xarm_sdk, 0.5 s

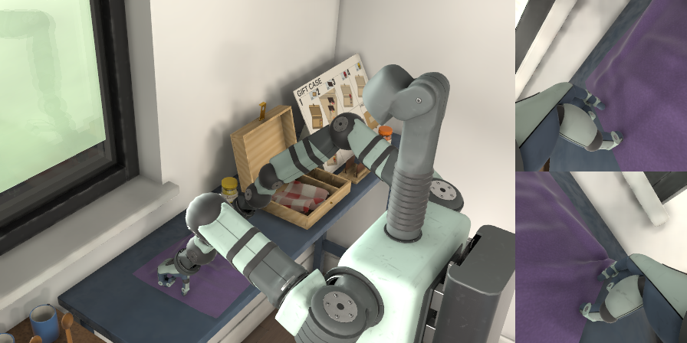R 621 -177 13, 2 1 -100, 99 10 2, 27, tips 12 12 104, 12 67 105, 5 37 63, -8 34 55. L 590 53 13, 0 0 -100, -100 -7 0, 27, tips 12 -12 104, 13 -67 105, 5 -37 62, -9 -34 55. Base. Camera -266 903 1119, 49 -69 -54, -80 -60 2
right.set_servo_cartesian([621.5, -176.5, 13.1, 178.9, -0.7, 95.8])
right.set_gripper_position(290)
right.move_thumb(12.2, 11.8, 104.2)
right.move_index(12.3, 66.8, 105.4)
right.move_middle(5.5, 36.9, 62.7)
right.move_ring(-8.2, 34.0, 55.3)
left.set_servo_cartesian([590.4, 53.1, 12.8, -179.9, 0.3, -86.0])
left.set_gripper_position(289)
left.move_thumb(12.3, -11.9, 104.2)
left.move_index(12.7, -66.8, 105.4)
left.move_middle(5.3, -36.9, 62.1)
left.move_ring(-8.5, -33.6, 55.1)
base.move(0.0, 0.0, 0.0)

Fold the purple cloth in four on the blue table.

right.set_servo_cartesian([621.2, -176.5, 8.8, 178.9, -0.7, 95.8])
right.set_gripper_position(270)
right.move_thumb(12.7, 13.6, 105.1)
right.move_index(12.3, 64.8, 105.4)
right.move_middle(5.5, 36.9, 62.8)
right.move_ring(-8.2, 34.0, 54.8)
left.set_servo_cartesian([589.4, 53.6, 8.1, -179.9, 0.3, -86.0])
left.set_gripper_position(266)
left.move_thumb(12.4, -14.3, 105.1)
left.move_index(12.7, -64.9, 105.4)
left.move_middle(5.3, -36.2, 61.7)
left.move_ring(-8.8, -33.4, 55.4)
base.move(0.0, -0.1, 0.0)
